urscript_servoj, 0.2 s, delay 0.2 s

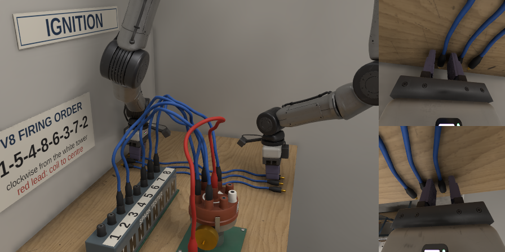R joints -3 8 -59 72 -1 -68 154, 182 -35 22, 0 -9 -100, 100 -7 0, 29. L joints -17 17 7 72 16 -57 75, 217 436 21, 1 8 -100, -100 7 0, 29. Torso joints 682. Base. Camera -857 -17 560, 91 22 -35, 24 -97 0
servoj([-0.0547, 0.1323, -1.0260, 1.2592, -0.0212, -1.1945, 2.6846]) # right
rq_move(175) # right
servoj([-0.2978, 0.3008, 0.1199, 1.2542, 0.2861, -0.9891, 1.3142]) # left
rq_move(178) # left
set_torso([0.682])
set_base([0.000, 0.000, 0.0000])

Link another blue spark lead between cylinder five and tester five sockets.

servoj([-0.0512, 0.1219, -1.0227, 1.2239, -0.0227, -1.1682, 2.6824]) # right
servoj([-0.2863, 0.2977, 0.1168, 1.2239, 0.2842, -0.9699, 1.3089]) # left
set_base([0.000, 0.000, -0.0001])
